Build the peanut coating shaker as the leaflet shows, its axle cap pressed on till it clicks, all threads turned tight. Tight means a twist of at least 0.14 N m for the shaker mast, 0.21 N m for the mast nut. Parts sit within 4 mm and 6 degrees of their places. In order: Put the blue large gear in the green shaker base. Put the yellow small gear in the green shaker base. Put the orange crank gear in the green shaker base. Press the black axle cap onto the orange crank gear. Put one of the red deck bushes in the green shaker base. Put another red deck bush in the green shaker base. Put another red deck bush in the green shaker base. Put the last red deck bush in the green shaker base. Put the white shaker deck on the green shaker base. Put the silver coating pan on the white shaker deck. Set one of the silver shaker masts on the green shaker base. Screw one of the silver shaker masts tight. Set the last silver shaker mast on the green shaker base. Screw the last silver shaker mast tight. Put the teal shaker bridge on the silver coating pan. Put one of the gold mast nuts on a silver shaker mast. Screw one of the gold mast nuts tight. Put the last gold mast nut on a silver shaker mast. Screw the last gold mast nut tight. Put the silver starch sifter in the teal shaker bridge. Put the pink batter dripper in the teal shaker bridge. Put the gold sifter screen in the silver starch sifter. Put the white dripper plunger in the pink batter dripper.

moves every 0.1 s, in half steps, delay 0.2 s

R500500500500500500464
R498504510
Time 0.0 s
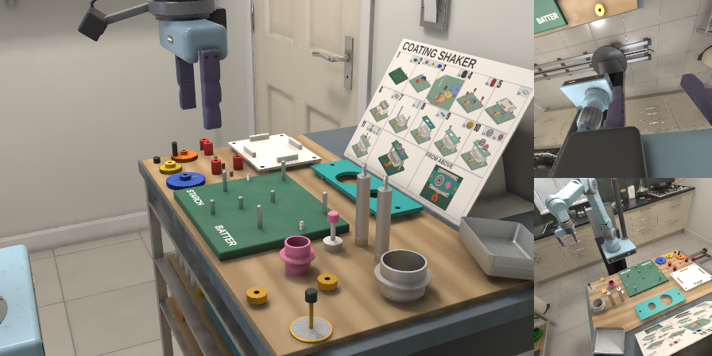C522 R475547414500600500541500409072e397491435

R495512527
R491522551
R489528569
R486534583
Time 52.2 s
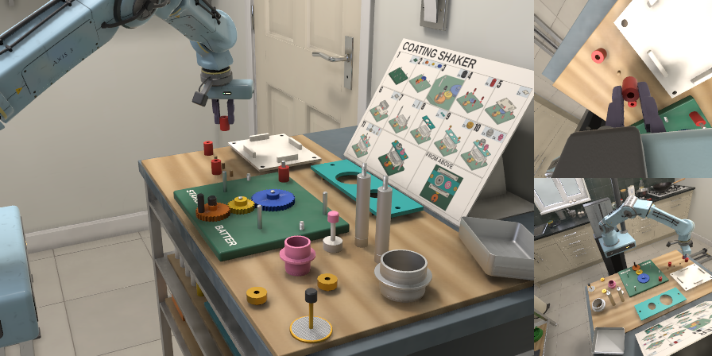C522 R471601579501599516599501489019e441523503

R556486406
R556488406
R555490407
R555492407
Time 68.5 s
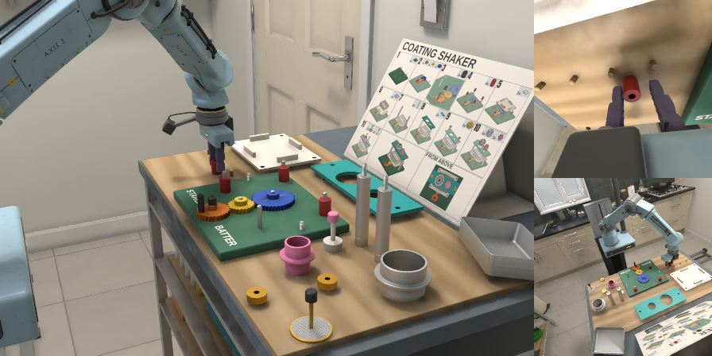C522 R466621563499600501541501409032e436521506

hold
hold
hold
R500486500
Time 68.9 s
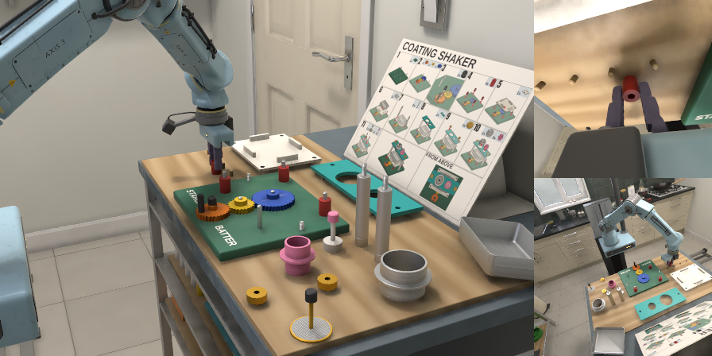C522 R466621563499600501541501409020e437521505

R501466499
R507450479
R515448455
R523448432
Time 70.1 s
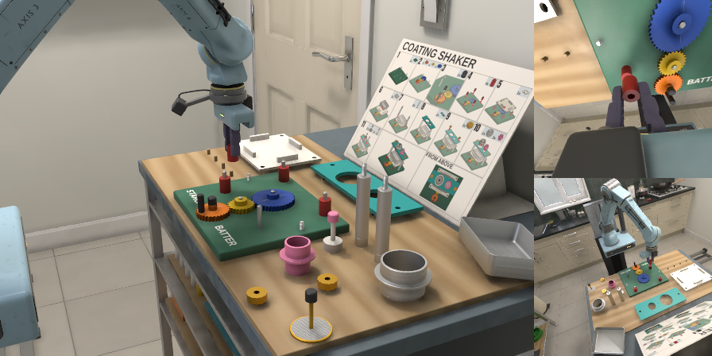C522 R479600525500600501541501409020e438499479

R534496397
R532504401
R529512404
R526518421
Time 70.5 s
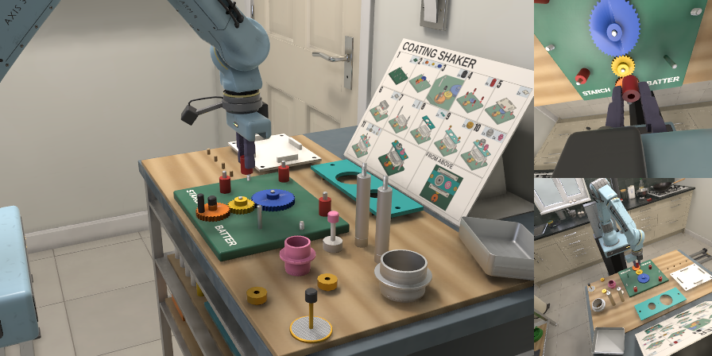C522 R486598503500600501541501409020e439494464

R518524444
R509518469
R504508487
hold
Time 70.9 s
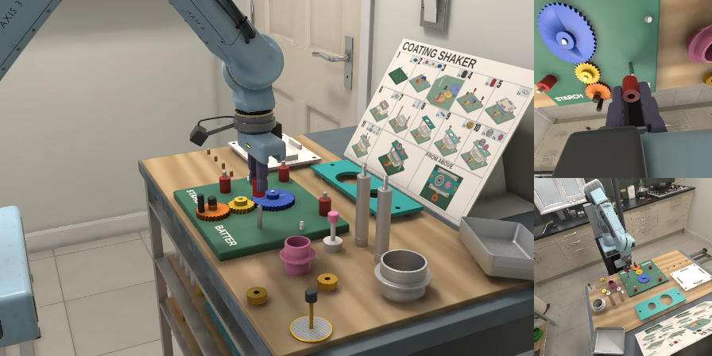C522 R491602488500600501541501409020e442495456

hold
R497508503500502503500
R496514504
R499518504
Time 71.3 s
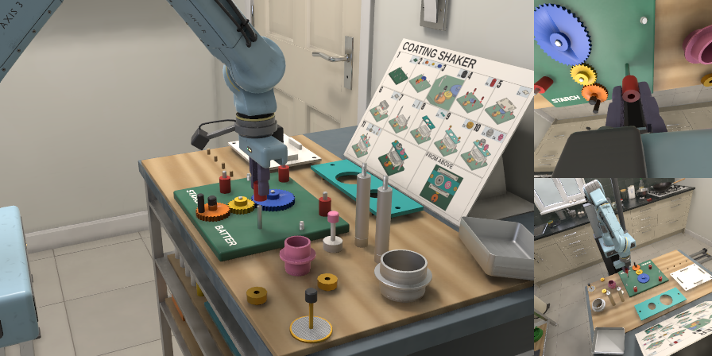C522 R491603487500600500541500409020e443495455

R499518501
R497522500
R499526501
R500528500
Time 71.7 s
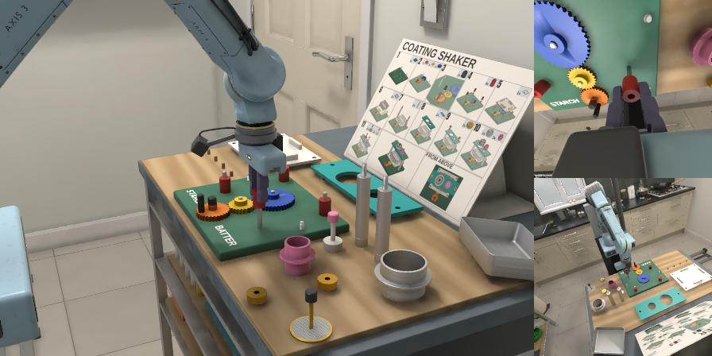C522 R491607487499600500540501408020e445497456

R500528500
R499528501
R499526501
R499520501
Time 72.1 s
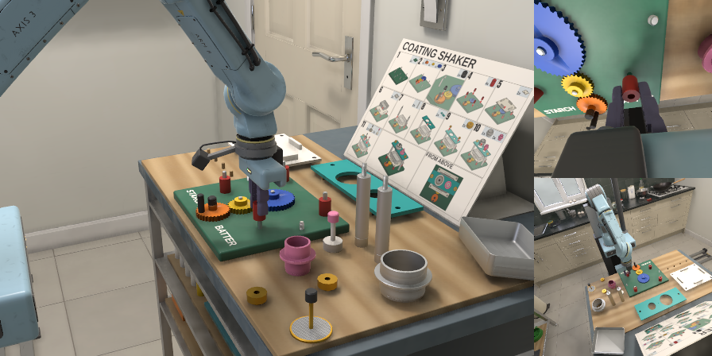C522 R491613487499600501540501408020e448500457

R500516500
hold
hold
R500502503500500500512
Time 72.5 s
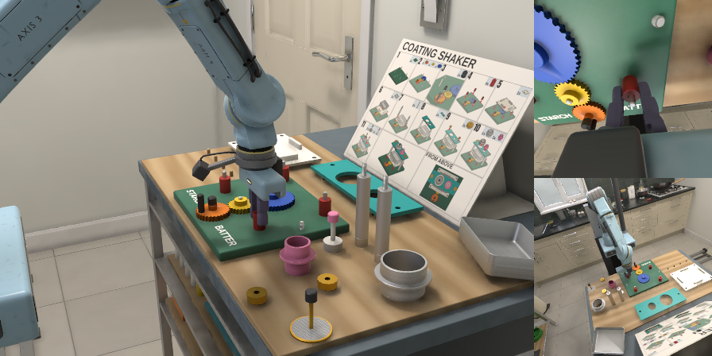C522 R490617487499600501540501408020e450502458

hold
R500502500
hold
hold
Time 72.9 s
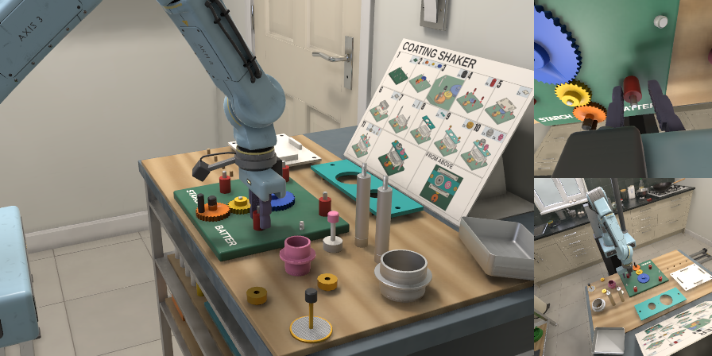C522 R490617488499600501540501408032e450503459

R500494503
R499488504
R500474506
R500460508500502500500
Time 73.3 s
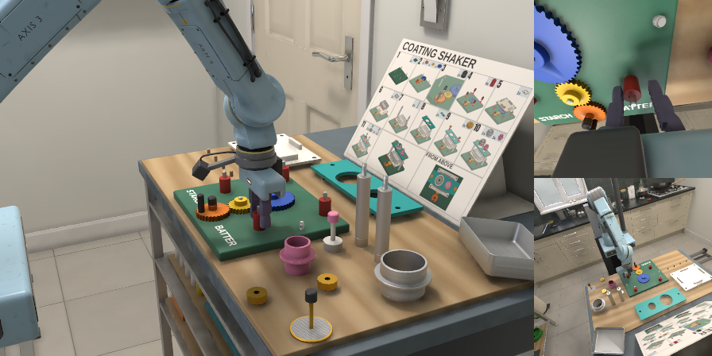C522 R490616488499600501540501408032e450502458

R498452527500512500500
R498452552500524503500
R499460579499538504500
R497470598499546504500
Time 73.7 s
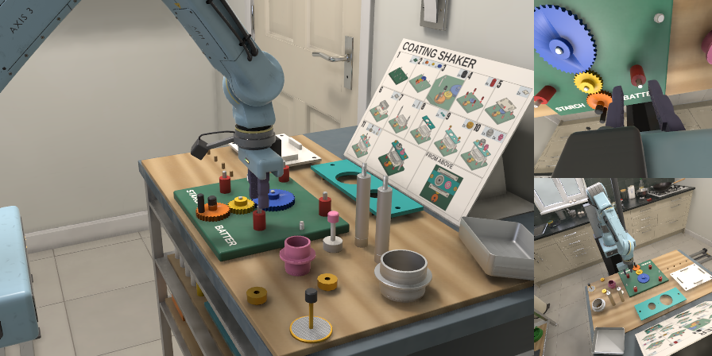C522 R490608492499600501534501406032e446498459

R496482607499550504500e495520564
R497488609500550506500
R497494609500552506500
R496498610501552504500
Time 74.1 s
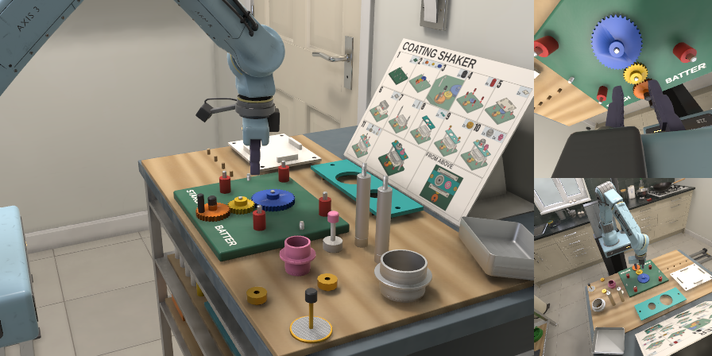C522 R489601513495600501500501400032e443500471

R496502610501552504500
R497506609501554504500
R494510609503554503500
R493514610503554503500
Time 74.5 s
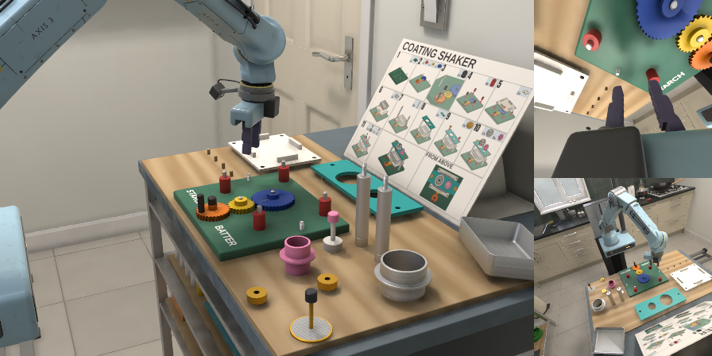C522 R489601537492600503461500408032e442508486

R494518609503552503500
R494522609506552503500
R493526605506552503500
R493530593504548501500
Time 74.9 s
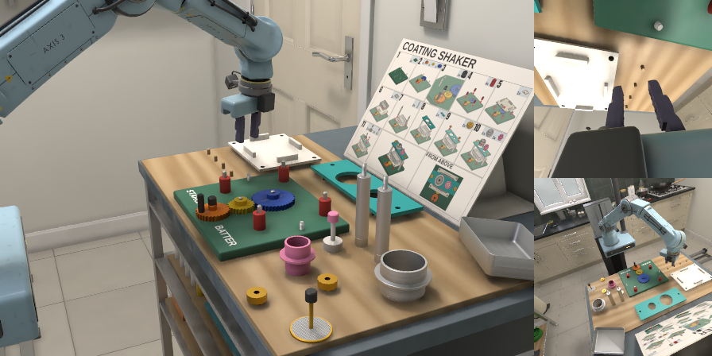C522 R488604561491599508428499431032e440520502

R495532575503538500500
R497528551503524500500
R500516525503512500500
R501506507
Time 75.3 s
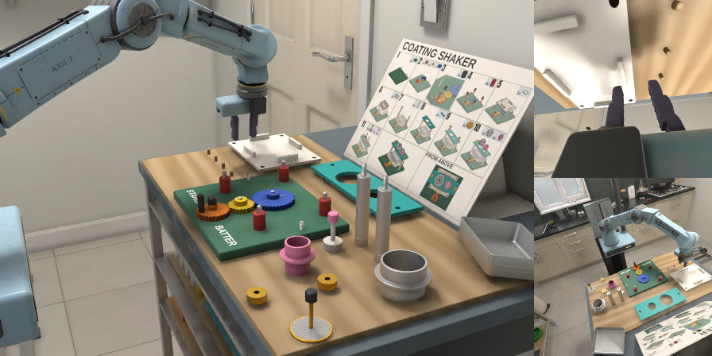C522 R486610579493599513410499457032e438536514

hold
hold
R504516496501500499489
R507530493
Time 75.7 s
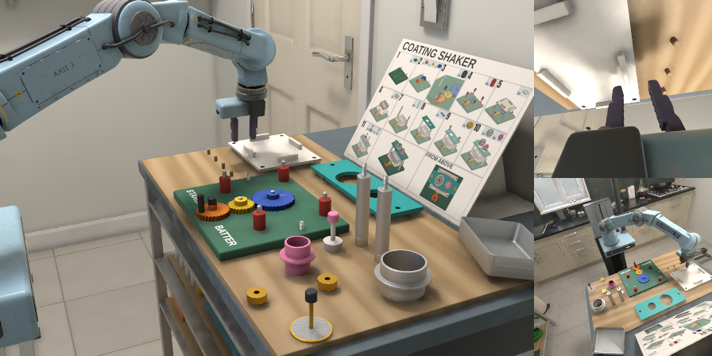C522 R486612581493599514408499460032e438540515

R506532494
R503524497
R497520497
R496518499
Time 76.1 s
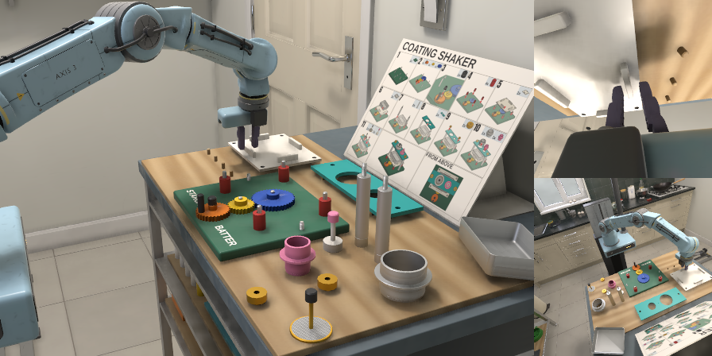C522 R487617580494599515408500460021e439542515

hold
R500502500
hold
hold
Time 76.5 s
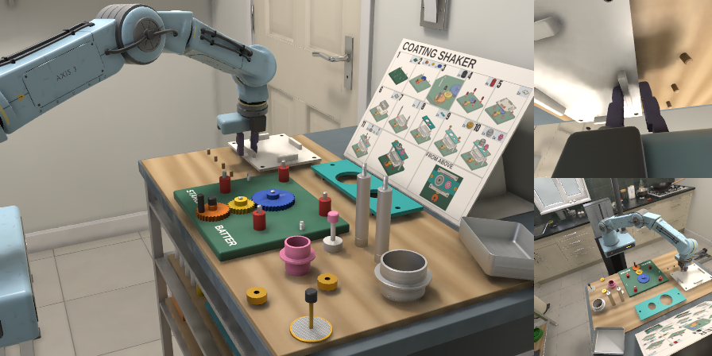C522 R487620580494599515408500460021e439543516

R500500500500502500479
hold
hold
hold
hold
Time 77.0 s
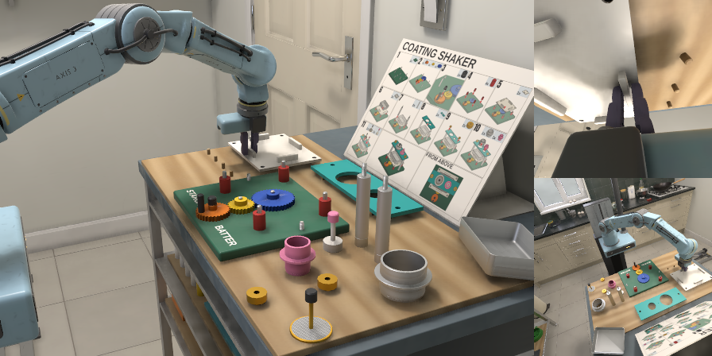C522 R487620580494599515408500461008e439543516

hold
R500496500
R500482497
R501464493
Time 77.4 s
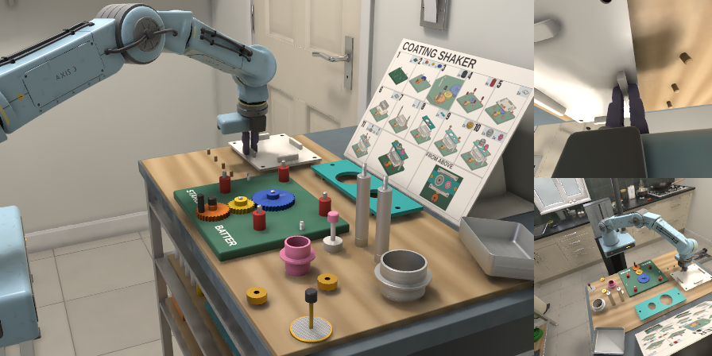C522 R487620580494599515408500461007e439543516

R502450473
R502446451
R502446428
R498452412
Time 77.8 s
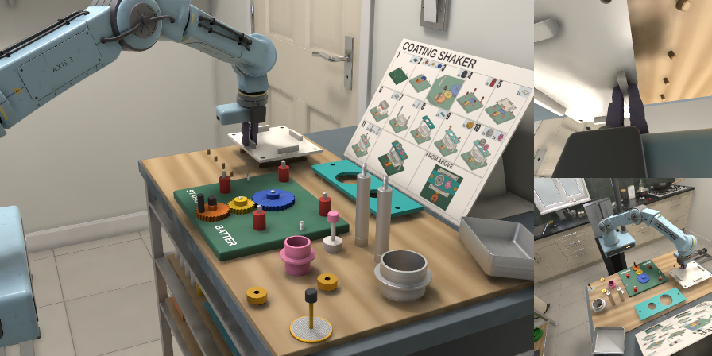C522 R487613576494599515408500461007e438537514

R498462404500500503500e502418436
R498468401e502426434
R501474398e499432436
R500476400e495440441
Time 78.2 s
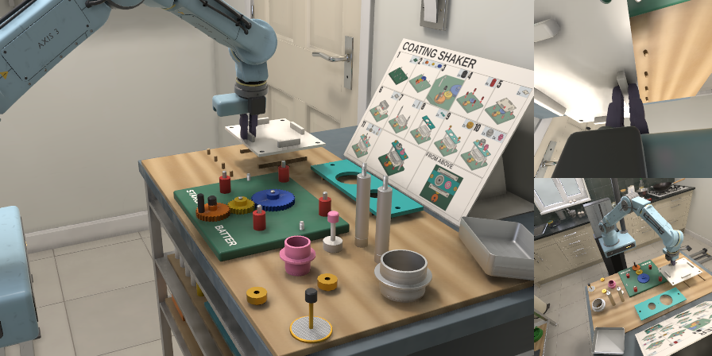C522 R486603557493599515408499461007e437518502

R498482398e496446439
R500486397
R500490397500502500500
R498498401
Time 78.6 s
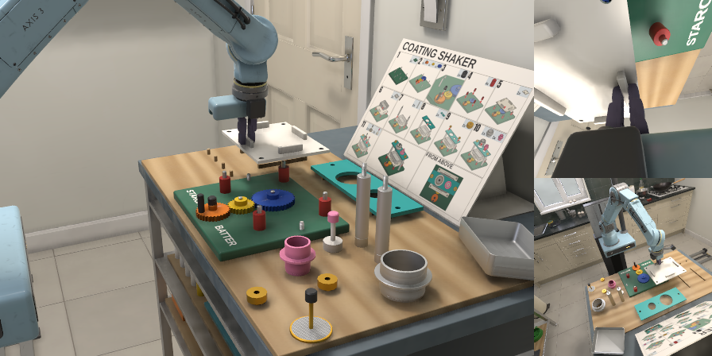C522 R486599535493599515408499461007e437505489

R498506404
R498512412
R498520432
R499522453
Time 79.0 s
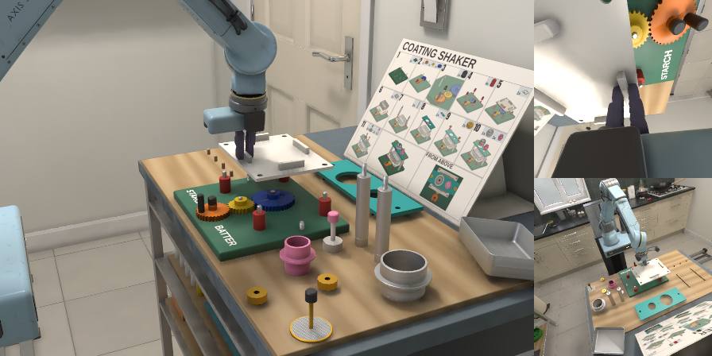C522 R486600514493599515408499461007e437497476

R500514477
R500504494
hold
R500498500
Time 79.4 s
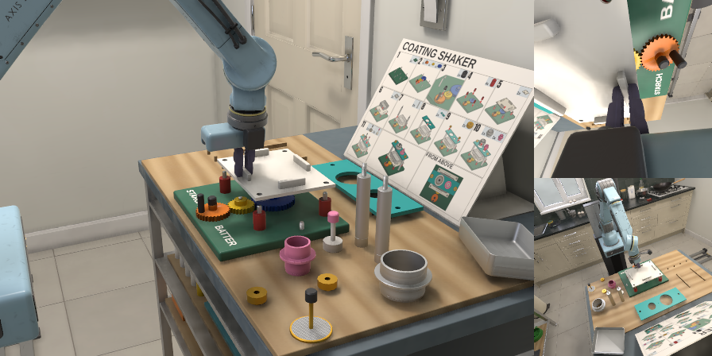C522 R485603505493599515408499461007e438496471

R500500500
R499508501500500497500
R499518504499498496500
R499520504
R500518500
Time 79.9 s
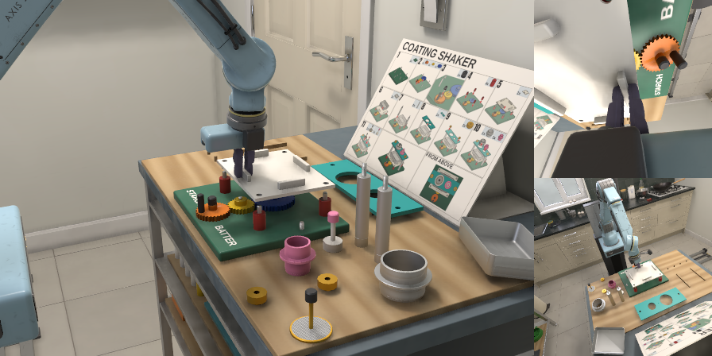C522 R485604506493599515408500461007e439496472

R500516497
R500514500
R500512500
R500510500
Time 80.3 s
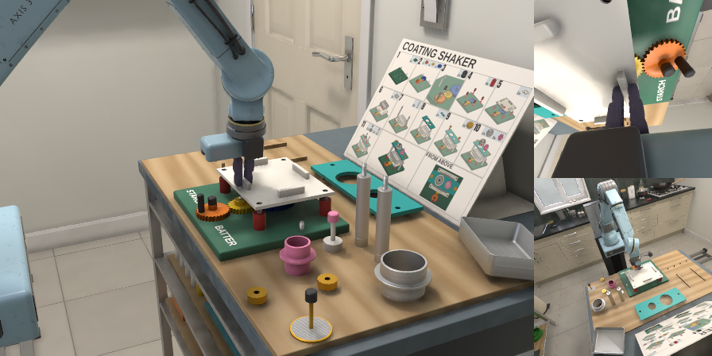C522 R485609506494599514408500460007e440498473

R500506500
hold
hold
R500502500500500500512
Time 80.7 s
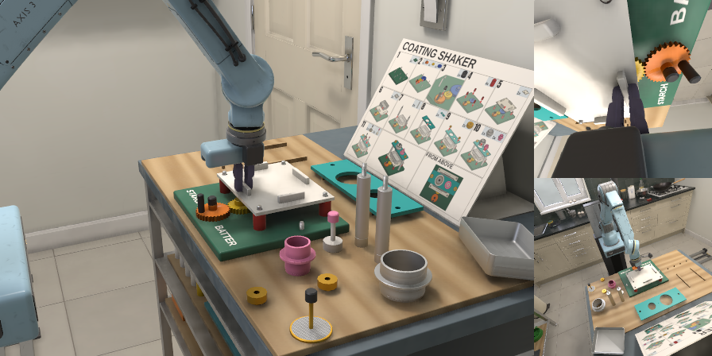C522 R485611506494599515408501461007e441499473

hold
hold
hold
R500500500
R501496501
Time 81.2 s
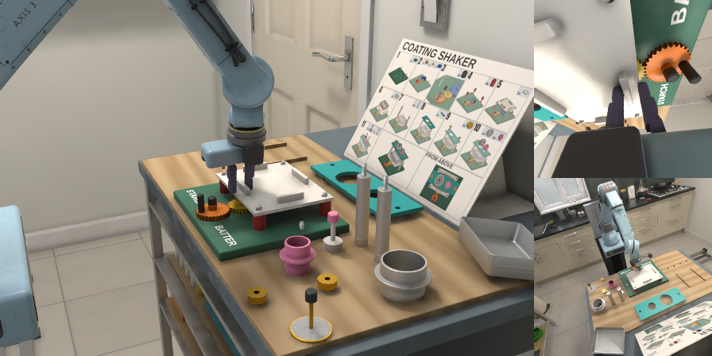C522 R485611506494599515408501461019e441499473

R504488501
R507476499499502499500
R513464493499506499500
R530452482500518497500
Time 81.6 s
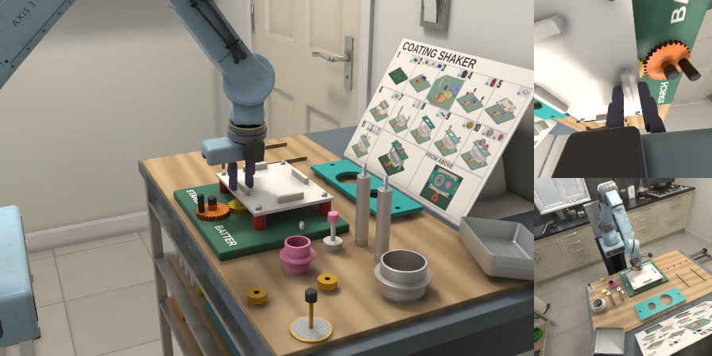C522 R486609506495599514408501461019e441499473

R550446468499530496500
R566446458497538494500
R576448454497542491500
R581452449499546490500
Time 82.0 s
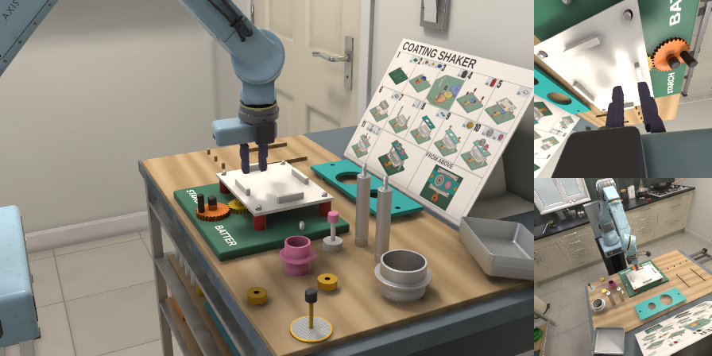C522 R494599501499599514403503476019e438496472

R583458447502548490500e510504485
R584464446503548489500e519510485
R586468444503548489500
R587472446506550489500
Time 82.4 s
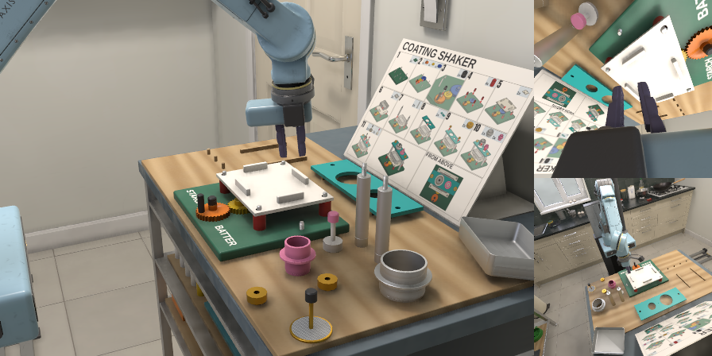C522 R511589490510599512401509511019e439495469

R586478444507552487500
R588484442509552486500
R587490446510550487500
R590498443513552487500
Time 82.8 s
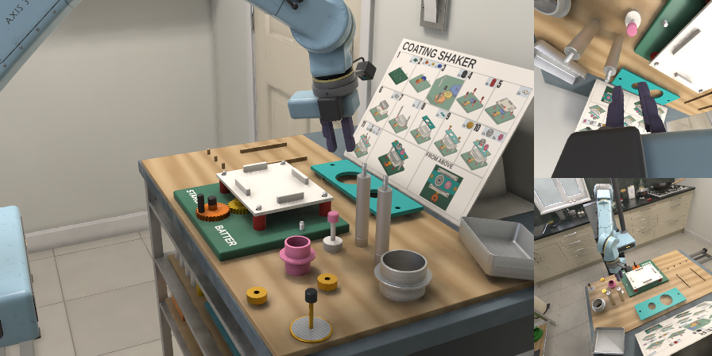C522 R530583478522597510413515548019e444500468

R587508446514550486500
R588516444516550485500
R585526447517548486500
R583536447517546486500
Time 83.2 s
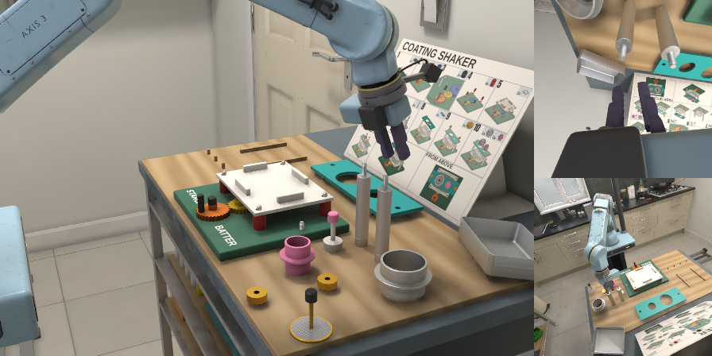C522 R549584466535593508440516578019e454509465

R580544450517544486500
R577554453519540487500
R574564456519538487500
R564568463517534489500
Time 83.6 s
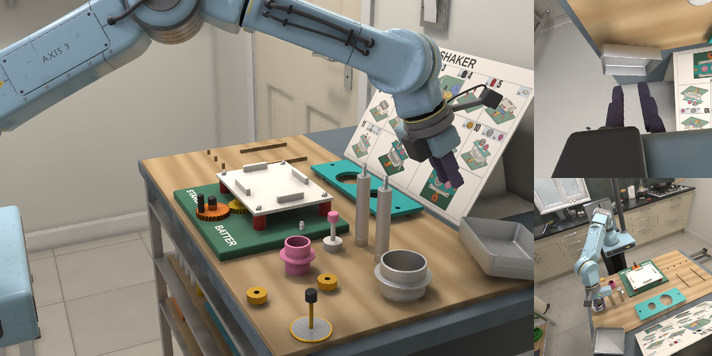C522 R567591454546589506472508596019e464524461

R554568470517528489500
R543560475513522490500
R530546482507516493500
R516526493504508496500
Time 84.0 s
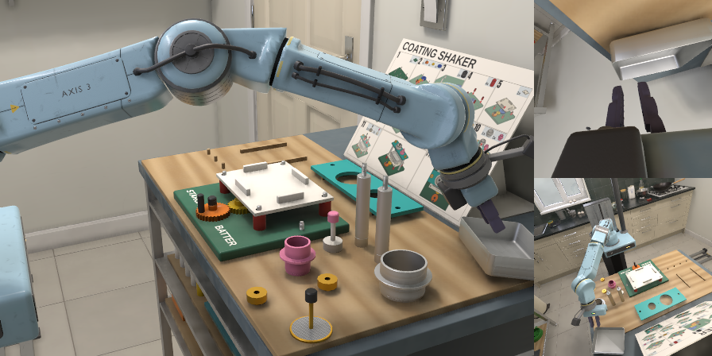C522 R581605446553585505496497600019e474543454

hold
hold
hold
R500506494501500499497
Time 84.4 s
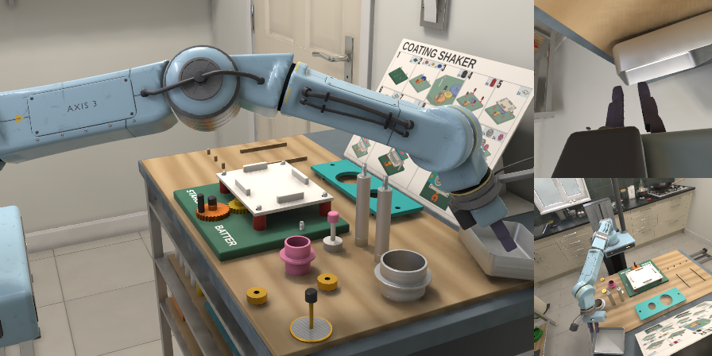C522 R584610444555583504501494600019e476552452

R500512489501502499500
R499524490
R497532497
R496530504
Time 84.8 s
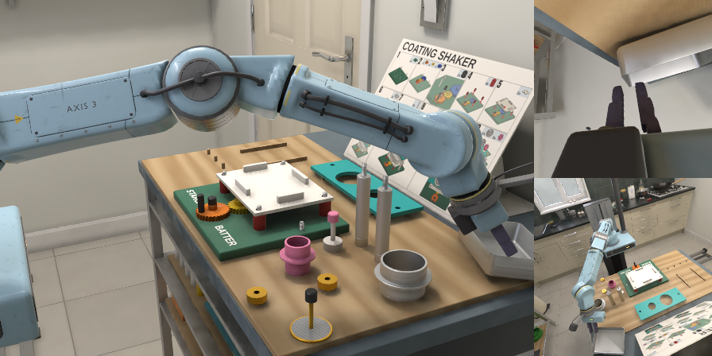C522 R584612443556583504502493600016e476552451

R496520507
hold
hold
hold
